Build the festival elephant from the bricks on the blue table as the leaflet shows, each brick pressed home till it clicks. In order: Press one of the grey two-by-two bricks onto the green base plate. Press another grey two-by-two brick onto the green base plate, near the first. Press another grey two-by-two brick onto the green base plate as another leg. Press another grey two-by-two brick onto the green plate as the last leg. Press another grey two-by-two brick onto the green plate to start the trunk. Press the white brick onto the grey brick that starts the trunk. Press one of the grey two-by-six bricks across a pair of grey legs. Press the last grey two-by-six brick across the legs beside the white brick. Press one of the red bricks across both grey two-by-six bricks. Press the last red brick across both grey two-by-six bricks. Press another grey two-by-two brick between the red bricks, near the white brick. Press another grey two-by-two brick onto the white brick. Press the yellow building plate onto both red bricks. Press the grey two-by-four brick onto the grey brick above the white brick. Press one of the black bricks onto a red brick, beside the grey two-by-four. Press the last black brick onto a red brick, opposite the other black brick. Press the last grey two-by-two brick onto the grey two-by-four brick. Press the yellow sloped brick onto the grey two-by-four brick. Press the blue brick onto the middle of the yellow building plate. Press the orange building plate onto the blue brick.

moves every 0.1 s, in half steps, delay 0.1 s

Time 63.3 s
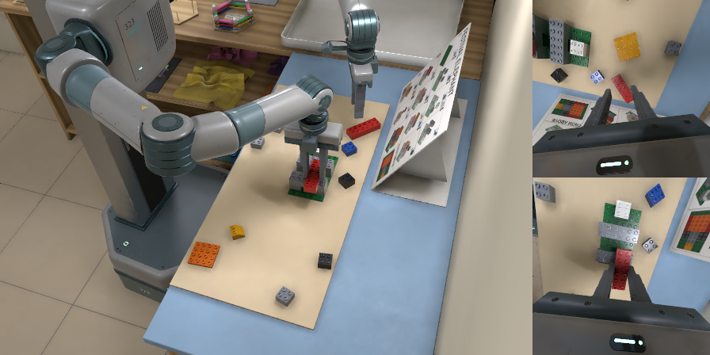C549 R510763480500600500595500469031e440680435 L543760535500600499495501600046e525686619

R519526531501504497500 L526516532502490499500
R506522513 L509508514
R499514503 L499500503
hold
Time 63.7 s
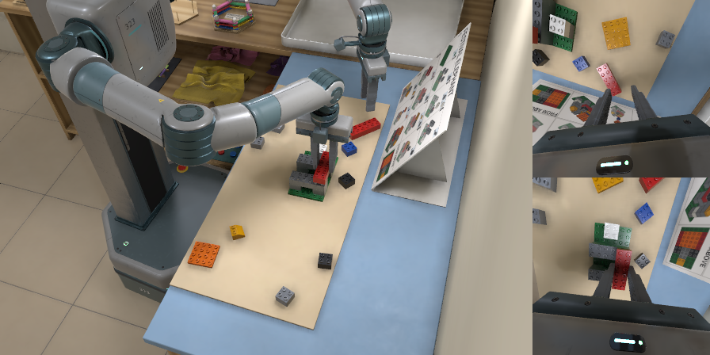C549 R516767488500600500594500466031e446682441 L550763543500600500487500599046e525687624

hold
hold
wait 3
L497498499
L496498497
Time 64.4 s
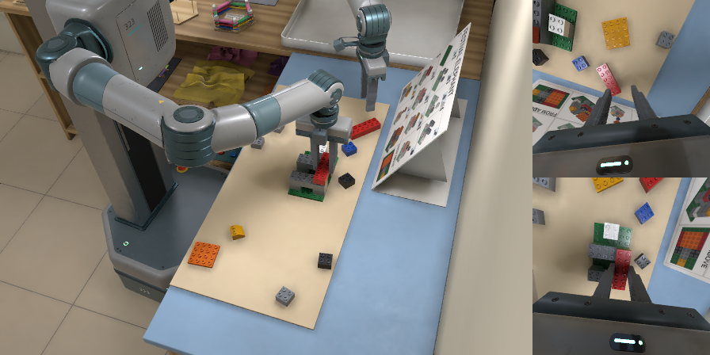C549 R516767488500600500594500466031e446683441 L550763543500600500487500599046e525687624

hold
hold
hold
R494500501
R492500502
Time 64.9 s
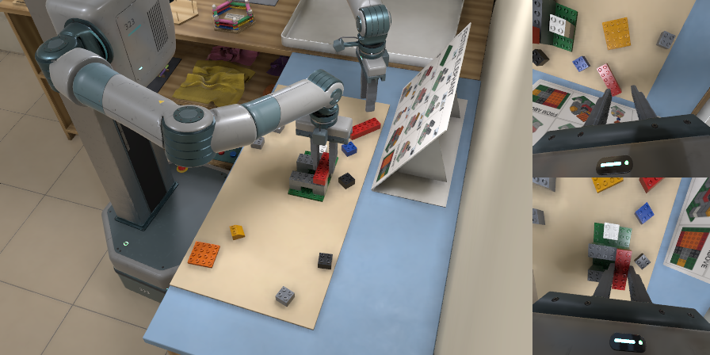C549 R516767488500600500594500466031e446683441 L550763542500600500487500599046e525687624

hold
R494502501
R497516499
R500530500
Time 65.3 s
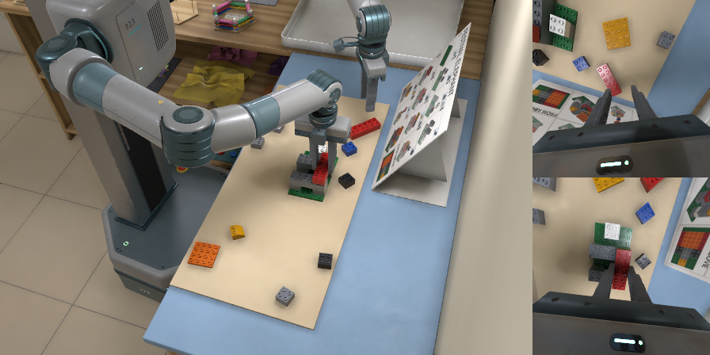C549 R515767488500600500594500466031e446683441 L550763542500600500487500599046e525687624

R500532500
R500528500
R500512500
R500502500
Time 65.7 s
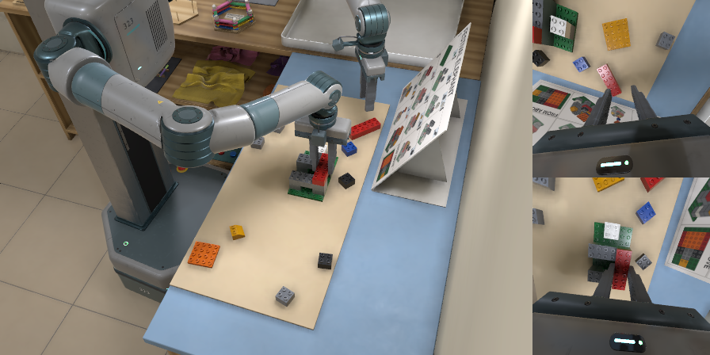C549 R515768488500600500594500466031e446684441 L550762542500600500487500599046e525687623

R500498500
hold
hold
L498496501
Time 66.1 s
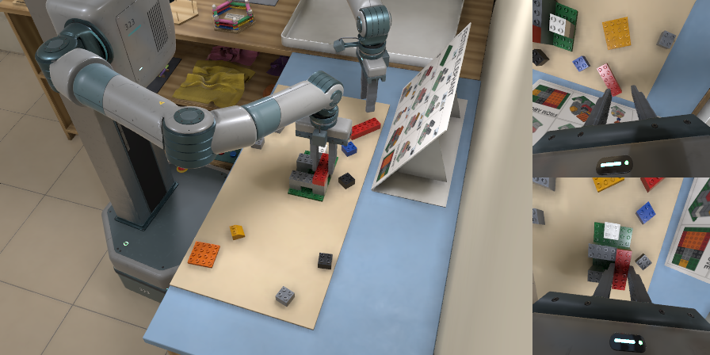C549 R515768488500600500594500466031e446684441 L550763542500600500487500599046e525687623

hold
R498498501500500500510
R497498499500500500508
hold
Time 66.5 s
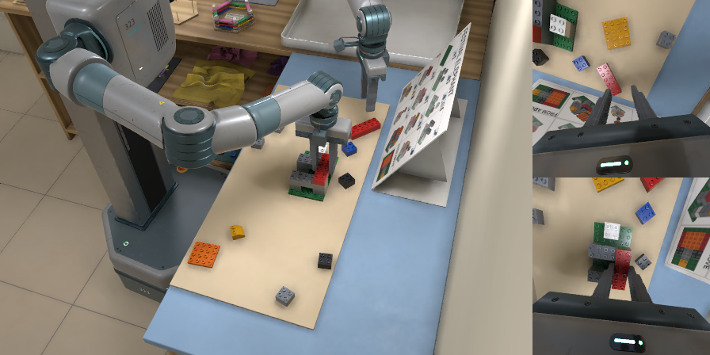C549 R515768488500600500594500466040e446684441 L550763542500600500487500599046e525687624

hold
R498494501 L496498497500498500500
R498478501 L492504488500486500500
R496458495 L488512475500472500500
R485450463500504500500e480466481 L484526466500462500500
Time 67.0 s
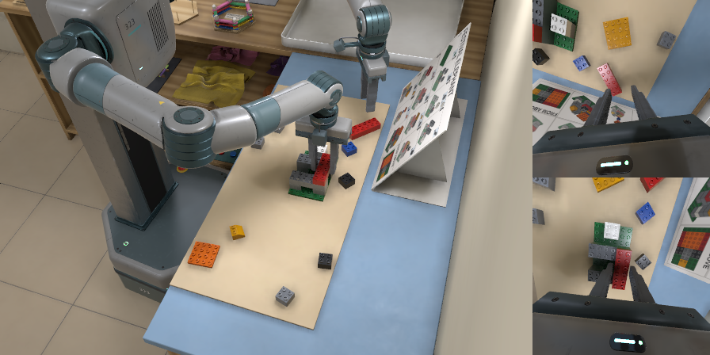C549 R515767488500600500594500466039e446683441 L550763542500600500485500599046e525687623

R474454426500508500500e459468460 L484538461500460500500
R464470395500512500500e446482446 L485546467500466500500
R458484383500512500508 L488548475500474500500
R458496378500512500500 L492536488499484498500
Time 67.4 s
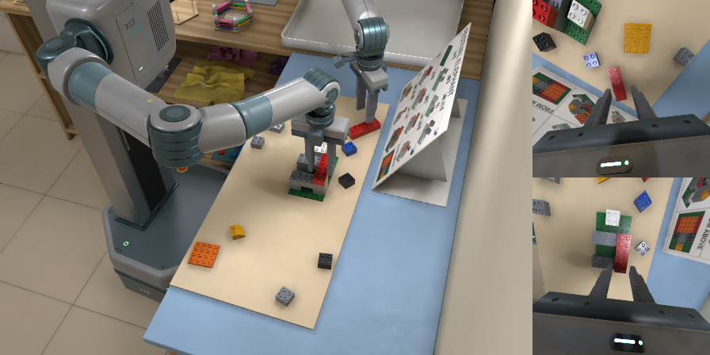C549 R511760476500600500592500462039e437678432 L548770535499600500462500593046e525692616

R458502378500512500500 L495518494499492498500
R458506378498512501500
R456508379498512501500 L498498501
R458512378498514501500
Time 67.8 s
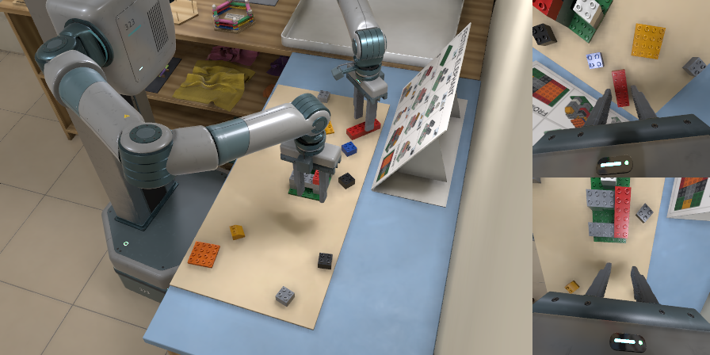C549 R504760455500600500589500455047e424679422 L547773534500600500457500590046e525693616

R458514378500514500500
R459516380500512500500e445510468
R457518381500512500500
R458520383500512500500
